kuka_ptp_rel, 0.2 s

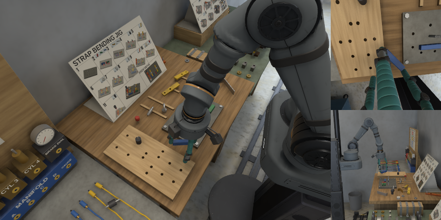R joints -80 85 29 134 -4 14 -33, 384 129 90, 9 -1 -100, 43 -90 5, 82. Torso joints 863. Base. Camera 298 487 741, 25 -58 -77, -93 -37 -2

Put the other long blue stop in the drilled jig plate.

PTP_REL {A1 2.24, A2 3.71, A3 -1.66, A4 5.56, A5 0.43, A6 -6.84, A7 -12.86}
GRIP(72.8)
